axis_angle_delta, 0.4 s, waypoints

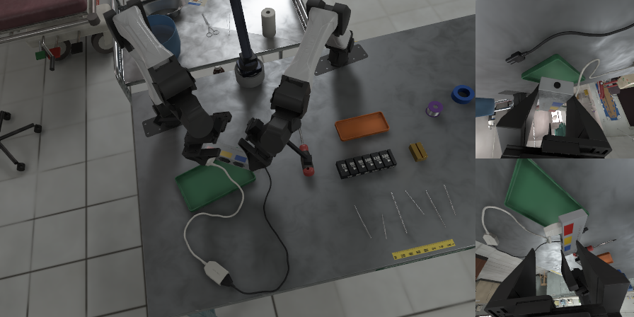R 317 -234 155, 24 27 -93, -82 56 -5, 75. L 364 -115 81, -22 -64 -74, 76 -58 28, 49. Camera 859 -240 1015, -49 8 -87, 34 93 -11

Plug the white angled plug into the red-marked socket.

right position: 0.5 -0.5 -0.6; rotation: 0.29 -0.15 -0.95 3.2
left position: 0.1 -0.1 0.0; rotation: -0.68 0.58 0.45 0.3; gripper: 3.9
